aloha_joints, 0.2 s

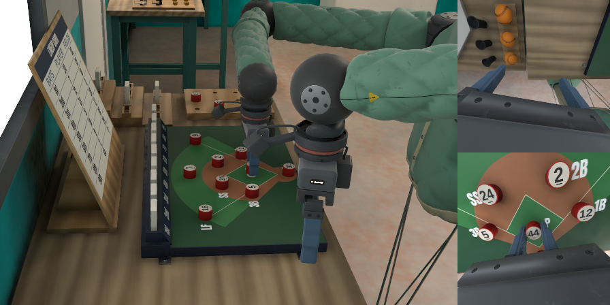R joints 87 26 -92 124 -94 89 -95, 540 59 865, 0 0 -100, 23 -97 0, 28. L joints 34 125 -33 130 116 -76 17, 419 592 1062, 0 0 -100, 0 -100 0, 110. Torso joints 566. Base. Camera 457 1313 1538, 10 -89 -45, -99 -13 4
[0.588, 2.177, -0.579, 2.261, 2.019, -1.333, 0.297, 1.00, 1.516, 0.450, -1.599, 2.170, -1.645, 1.552, -1.656, 0.26, 0.566, 0.000, 0.000, 0.000]

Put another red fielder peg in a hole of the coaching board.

[0.588, 2.177, -0.579, 2.261, 2.019, -1.333, 0.296, 1.00, 1.507, 0.451, -1.606, 2.168, -1.657, 1.546, -1.658, 0.00, 0.566, 0.000, 0.000, 0.000]
